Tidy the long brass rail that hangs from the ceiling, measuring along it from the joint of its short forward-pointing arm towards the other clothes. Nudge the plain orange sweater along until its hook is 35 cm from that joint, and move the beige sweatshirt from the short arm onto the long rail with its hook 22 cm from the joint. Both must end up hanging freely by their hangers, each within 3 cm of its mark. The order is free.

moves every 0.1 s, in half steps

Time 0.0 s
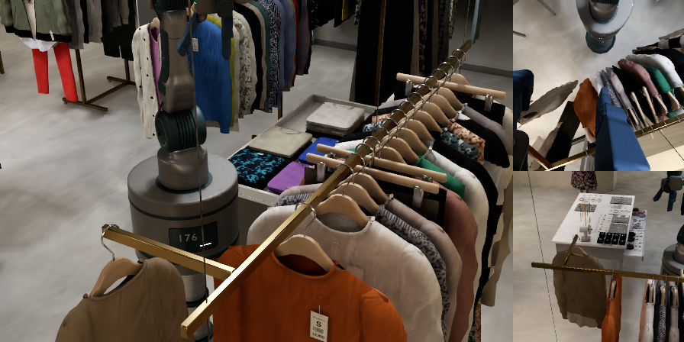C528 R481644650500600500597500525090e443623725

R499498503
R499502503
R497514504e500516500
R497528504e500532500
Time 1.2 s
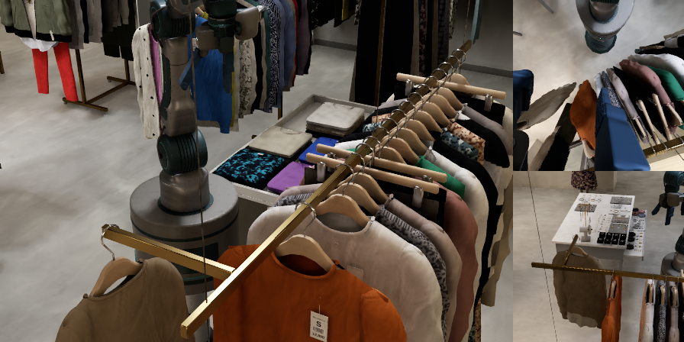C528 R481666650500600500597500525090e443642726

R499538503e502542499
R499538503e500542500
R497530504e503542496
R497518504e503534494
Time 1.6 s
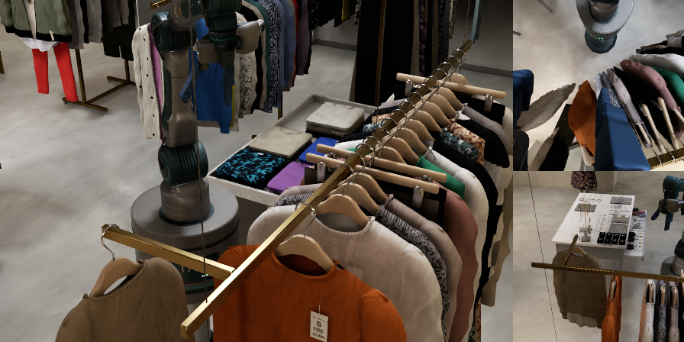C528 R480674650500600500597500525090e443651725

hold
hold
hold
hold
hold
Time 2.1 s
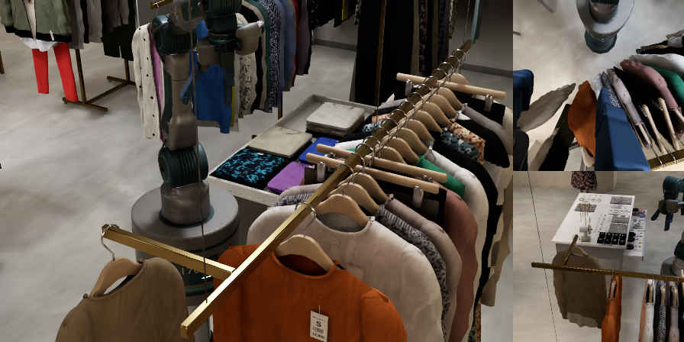C528 R480674650500600500597500525090e443653725

R502502490497498499500
R503506476495494498495
R507514453492488498500
R512520433489482497490
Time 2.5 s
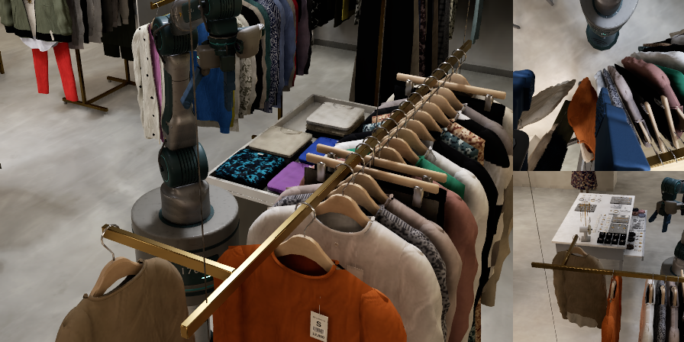C528 R481676645502600497596499530085e444653723

R517526412484478495500
R518528402482476492495
R518530398482476492500
R518530398482476492495
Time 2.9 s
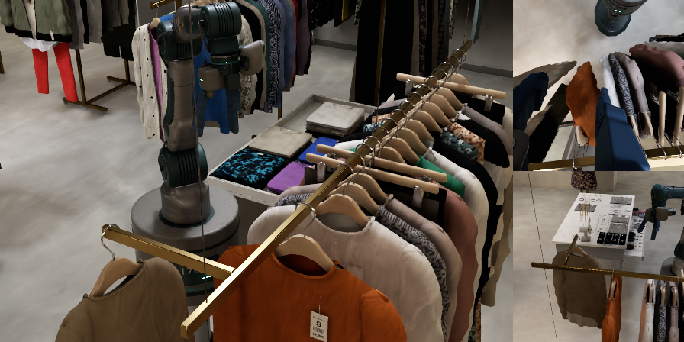C528 R486682624508599487589499546075e448654713

R520530397481474490500
R520528397480474488495
R518530398480474488500
R520530397482476487495
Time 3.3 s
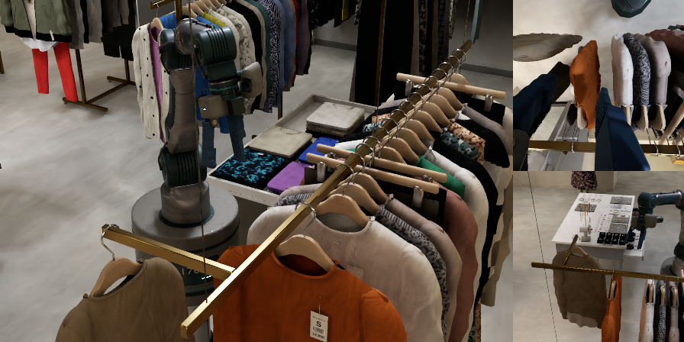C528 R490689601519596477578499562065e451656701

R521528398484476486500
R521528398484474486495
R521530398484474486500
R521530398485476485495
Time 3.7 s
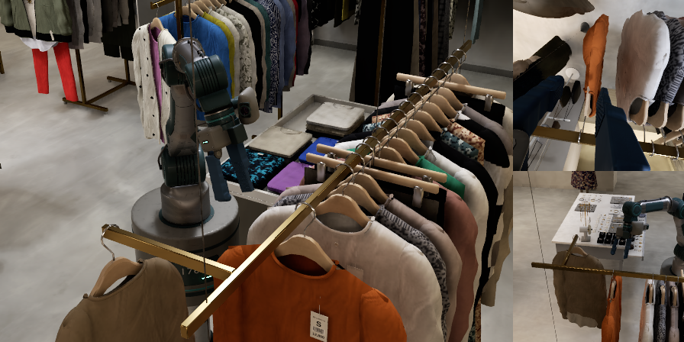C528 R494695581531591473567499574055e452662685

R521528398486476482500
R522526400486476482496
R520524410489478483500
R517522425491480487500
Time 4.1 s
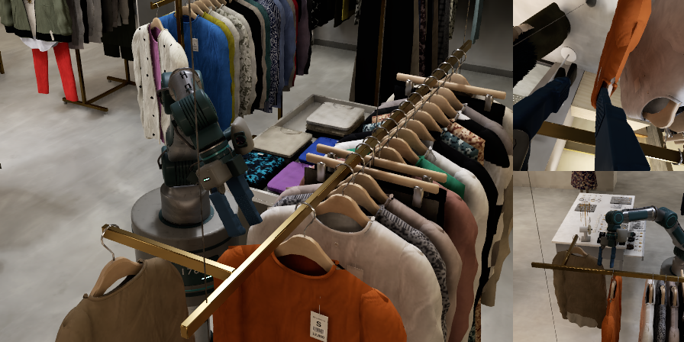C528 R499702557548584473550499586046e453674664

R513514448493486490500
R509506470495492491500
R504500491
hold
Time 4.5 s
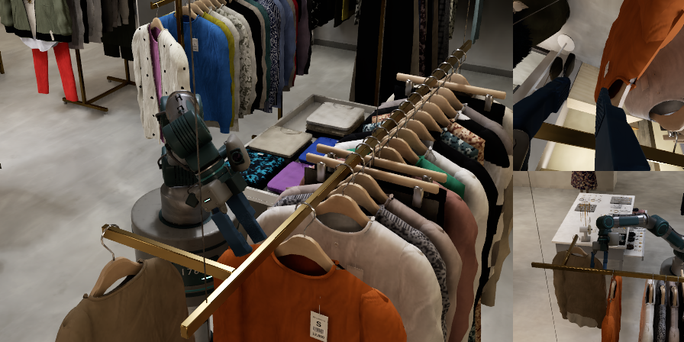C528 R501704548554580474544499590046e453683654

hold
hold
hold
hold
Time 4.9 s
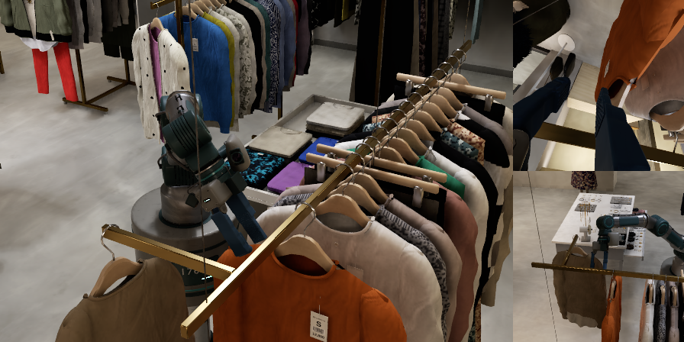C528 R501704548554580474544500590046e453683654

hold
R499496507
hold
R501498506
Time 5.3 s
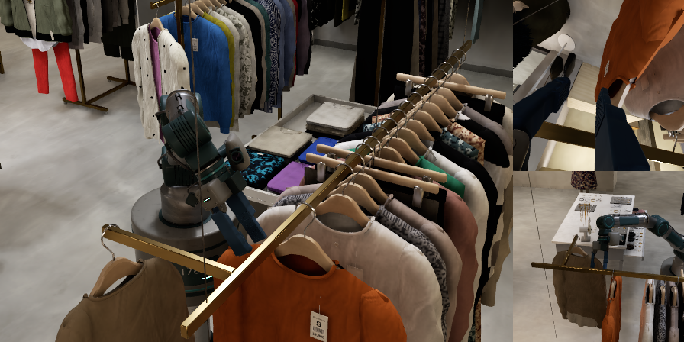C528 R501704548554580474544500590046e453682655

hold
hold
R510502502
R520506499
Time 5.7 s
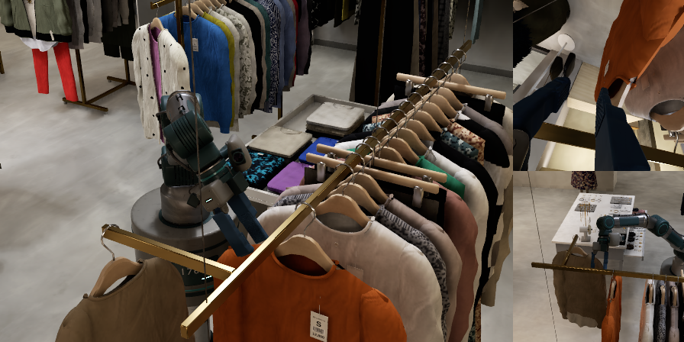C528 R503705548554580474544500590046e453683655

R537514494
R553520492
R562526492
R561522495
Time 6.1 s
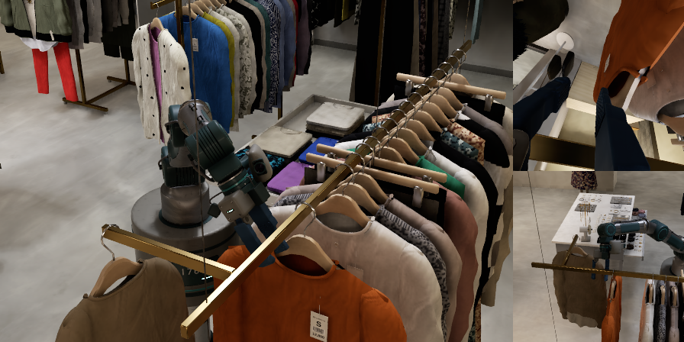C528 R514710545554580474544500590046e458687651

R548516506
R537508519
R525500530
R520498537
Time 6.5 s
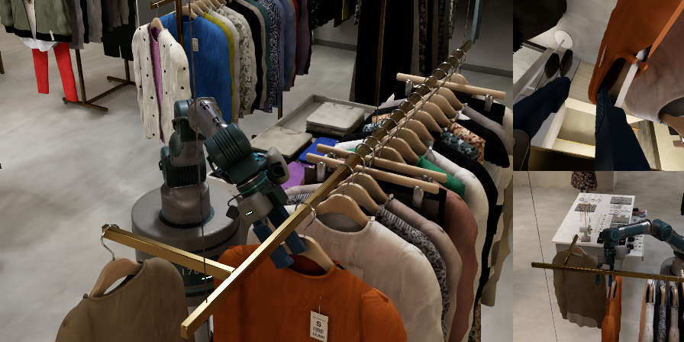C528 R522712549554580474544500590046e462685654

R517498536
R519498535
R518498534
R518498534
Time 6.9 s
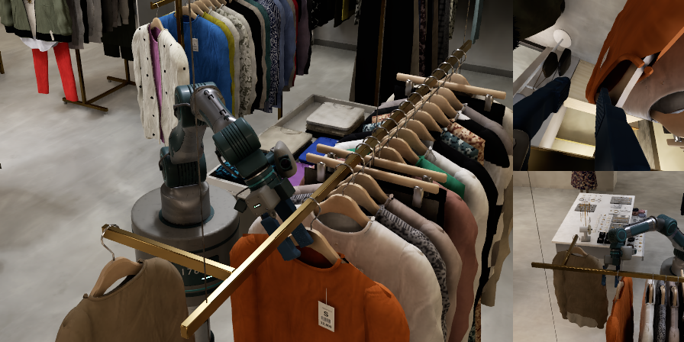C528 R526712555554580473544500590046e462678661

R516498534
R516498534
R518498534
R518496534
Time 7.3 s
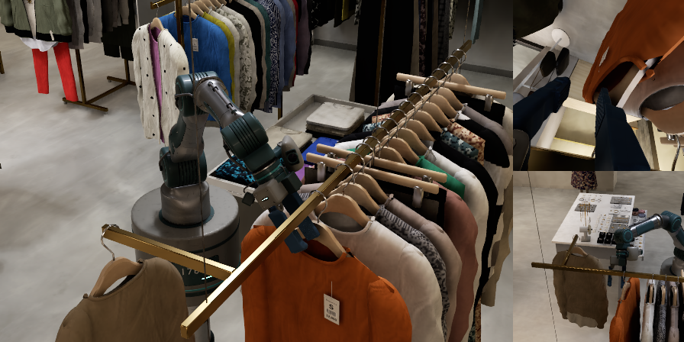C528 R529712562554580473544500590046e463674667

R517498532
R517498532
R517498532
R514498531
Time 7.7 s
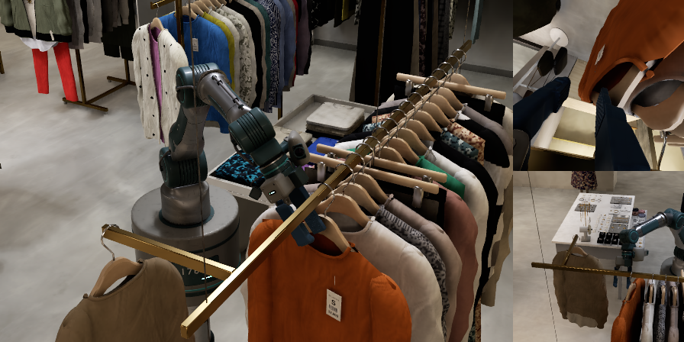C528 R533712568554580474544500590046e463670673

R510498524
R507498517
hold
hold
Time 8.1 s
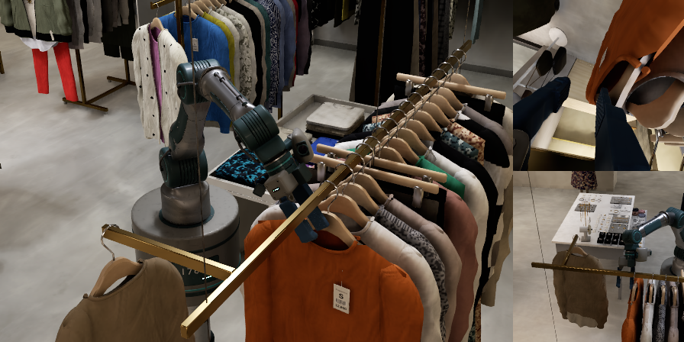C528 R535712571554580474544500590046e463669675

hold
hold
R497496504
hold
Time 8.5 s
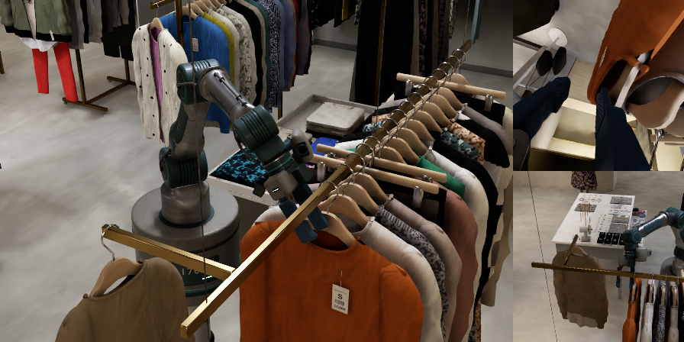C528 R535712570554580474544500590046e463669675

R496494505
hold
hold
hold
R491492500
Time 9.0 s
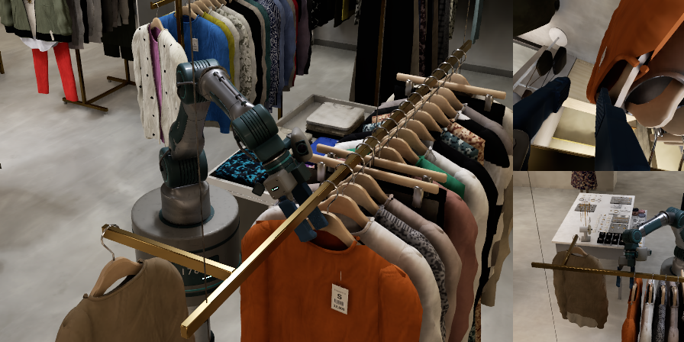C528 R534711571554580474544500590046e463669675

R483486498500504500500
R469478496498508501500
R453472493497512499500
R438468490499520498500
